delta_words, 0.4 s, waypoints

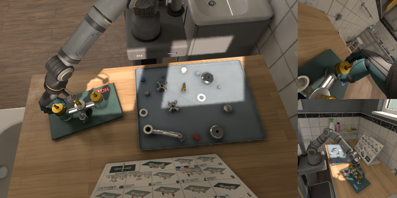R -375 668 271, 3 100 -1, -92 2 -39, 35, tips 14 15 105, 20 62 105, 6 62 105. Base. Camera 1600, -3 91 41, 100 3 0

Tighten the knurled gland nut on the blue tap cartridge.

R up 1 near 2 tipaway 1 cw 56 tipleft 1 close 14t500504499i499498499m499498500 B500500500
